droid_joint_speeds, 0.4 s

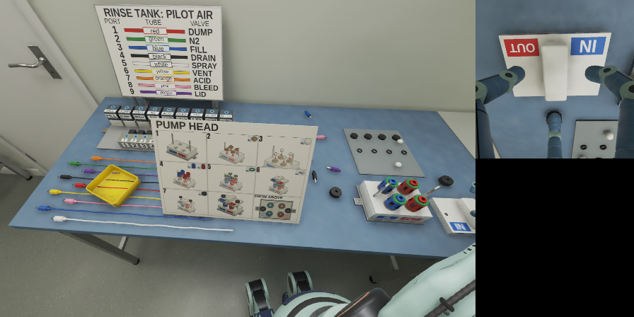R joints 73 35 85 11 57 -125, 155 -539 78, 0 -1 -100, 69 72 0, 81, tips 0 -48 147, 42 24 147, -42 24 147. Torso joints 221. Base. Head -10 53. Camera 48 197 610, 59 -11 -80, -17 -98 0

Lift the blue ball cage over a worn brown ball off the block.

[-0.01, -0.09, 0.05, -0.01, 0.04, 0.07, 0.58, 0.000, 0.030, 0.000, -0.027, -0.016, 0.000, 0.024, -0.014, 0.000, 0.000, 0.000, 0.000, 0.000, 0.00, 0.00]
